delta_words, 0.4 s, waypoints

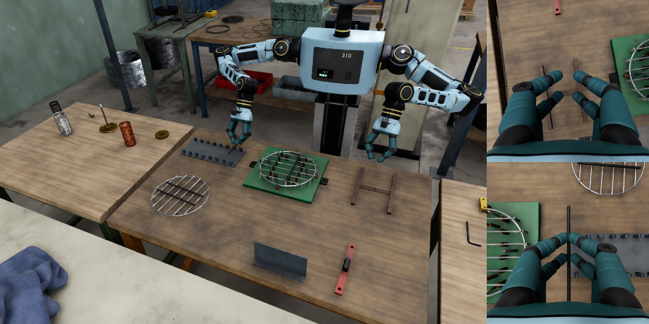R -67 762 1117, -23 84 -49, -91 0 42, 0, tips 18 -5 131, 19 8 131, -19 11 131, -19 -8 131. L 411 706 902, -30 85 -43, -82 0 57, 14, tips 19 15 131, 19 -15 131, -19 -15 131, -19 15 131. Base. Camera 871, -3 61 79, 100 6 0

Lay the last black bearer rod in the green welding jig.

R right 143 near 79 tipaway 0t500502499i500496498m500496498r500504498 L right 0 close 1t500500500i500500500m500500500r500499500 B500500500
